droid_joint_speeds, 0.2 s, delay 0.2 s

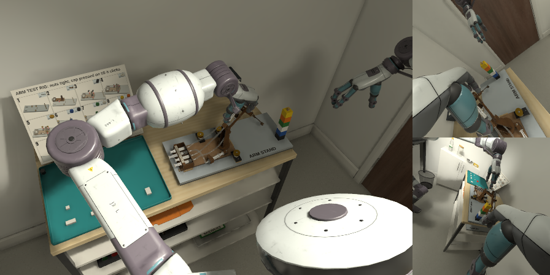R joints -23 127 52 65 149 -82 -83, 804 -449 222, 0 1 -100, 9 100 1, 119, tips 21 -14 152, 30 130 154, 6 130 155. L joints 143 39 -96 103 92 -55 1, 775 12 224, 18 9 -98, -46 89 -1, 56, tips 21 -5 153, 22 -108 155, 8 -54 93. Torso joints 297. Base. Camera -36 240 1015, 66 -9 -75, -10 -99 4

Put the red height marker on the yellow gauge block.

[-0.02, 0.00, 0.00, 0.00, 0.00, 0.01, -0.01, 0.00, 0.000, 0.000, 0.000, 0.000, 0.000, 0.000, 0.000, 0.000, 0.000, -0.01, 0.44, -0.06, 0.27, -0.15, -0.04, 0.24, 0.72, 0.012, -0.036, -0.061, 0.012, 0.035, -0.041, 0.000, 0.000, 0.000, 0.007, 0.000, 0.000, 0.00]
